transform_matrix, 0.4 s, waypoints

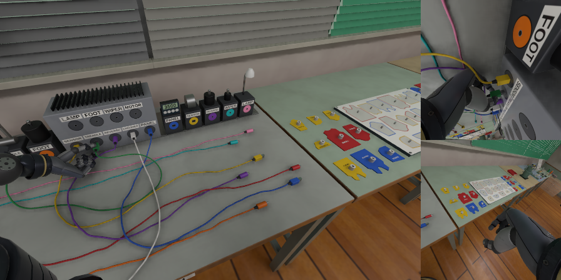R 430 -382 1090, 8 24 -97, 94 -34 0, 13, tips 15 27 125, 15 67 126, 7 43 74, -10 40 66, -22 39 60. L 410 541 850, 98 -20 -3, 3 0 100, 3, tips 16 -33 124, 16 -59 126, 7 -44 65, -10 -42 58, -22 -41 52. Base. Head 20 43. Camera 128 28 1297, 69 25 -68, 34 -94 0
right matrix: 0.333 0.939 0.084 0.430 0.907 -0.344 0.244 -0.382 0.258 -0.005 -0.966 1.090; gripper: 0.013; thumb: 0.015 0.027 0.125; index: 0.015 0.067 0.126; middle: 0.007 0.043 0.074; ring: -0.010 0.040 0.066; little: -0.022 0.039 0.060
left matrix: 0.201 0.027 0.979 0.410 0.979 0.003 -0.202 0.541 -0.008 1.000 -0.026 0.850; gripper: 0.003; thumb: 0.016 -0.033 0.124; index: 0.016 -0.059 0.126; middle: 0.007 -0.044 0.065; ring: -0.010 -0.042 0.058; little: -0.022 -0.041 0.052
base: 0.000 0.000 0.000
head: 0.349 0.742

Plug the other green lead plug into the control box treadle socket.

right matrix: 0.333 0.939 0.084 0.430 0.907 -0.343 0.244 -0.381 0.258 -0.005 -0.966 1.090; thumb: 0.015 0.028 0.124; index: 0.015 0.066 0.125; little: -0.021 0.039 0.060
left matrix: 0.202 0.026 0.979 0.414 0.979 0.003 -0.202 0.544 -0.008 1.000 -0.025 0.851; gripper: 0.000; thumb: 0.016 -0.040 0.122; index: 0.017 -0.051 0.123; little: -0.021 -0.041 0.052
